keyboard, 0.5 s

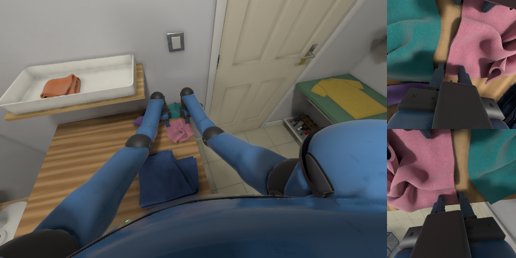R -50 732 558, -6 100 -7, -27 5 96, 37. L -182 732 529, 8 100 -3, 29 -6 -96, 36. Base. Camera 1510, 0 84 55, 100 0 0

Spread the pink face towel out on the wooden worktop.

R> f2 L> f2 s1
